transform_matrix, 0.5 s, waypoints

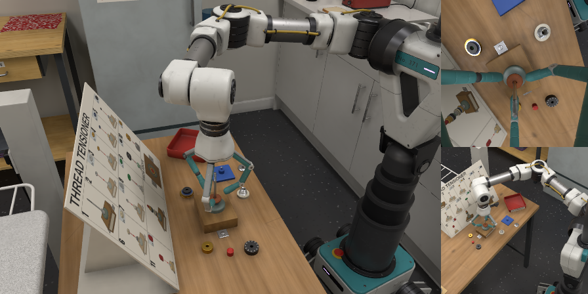R 603 -34 43, -1 0 -100, -37 93 0, 42, tips 0 -28 168, 24 13 167, -24 14 167. Camera 867 518 640, -36 -73 -58, -90 44 1
matrix: -0.927 -0.374 -0.005 0.603 -0.374 0.927 -0.002 -0.034 0.005 0.000 -1.000 0.043; gripper: 0.042; thumb: 0.000 -0.028 0.168; index: 0.024 0.013 0.167; middle: -0.024 0.014 0.167

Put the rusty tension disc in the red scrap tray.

matrix: -0.927 -0.374 -0.004 0.603 -0.374 0.927 0.003 -0.034 0.003 0.004 -1.000 0.028; thumb: 0.000 -0.027 0.167; middle: -0.023 0.014 0.167
